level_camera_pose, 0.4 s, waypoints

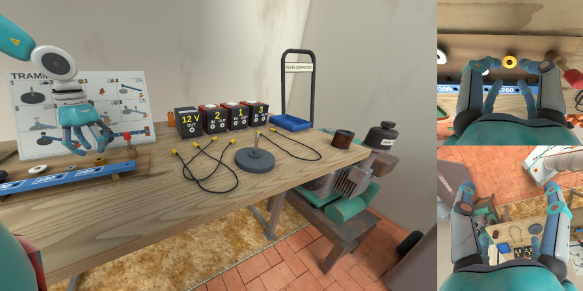R 419 -140 31, 0 100 0, -81 0 59, 126, tips 0 -73 123, 72 0 123, 0 72 123, -72 0 123. L -368 206 377, -1 100 0, 39 0 92, 43, tips 0 28 123, 28 0 123, 0 -28 123, -28 0 123. Base. Head 36 28. Camera 275, 0 47 88, 100 0 0
R605465258500600500419500559126t500500500i500500500m500500500r500500500 L408551344499600500539500592043t500500500i500500500m500500500r500500500 B500500500 E500500

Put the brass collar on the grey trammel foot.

L407563344500600500538500592043i501500500m500499500r499500500
